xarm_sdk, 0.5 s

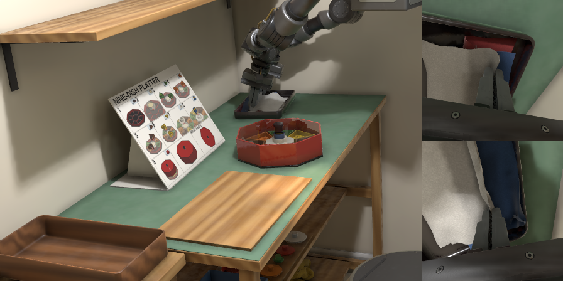R 700 -100 46, 29 12 -95, 87 38 31, 2. L 630 56 46, 30 8 -95, 86 40 31, 2. Base. Camera -870 1877 695, 65 -69 -31, -74 -66 -10
right.set_servo_cartesian([700.0, -100.2, 45.9, 161.6, 0.1, 113.7])
right.set_gripper_position(14)
left.set_servo_cartesian([630.1, 56.1, 45.6, 161.9, 3.2, 113.7])
left.set_gripper_position(17)
base.move(0.0, 0.0, 0.0)

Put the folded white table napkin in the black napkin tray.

right.set_servo_cartesian([701.1, -100.3, 45.4, 161.3, 0.4, 113.7])
right.set_gripper_position(142)
left.set_servo_cartesian([631.7, 56.0, 46.4, 161.1, 2.8, 113.4])
left.set_gripper_position(141)
base.move(-0.1, 0.0, 0.0)
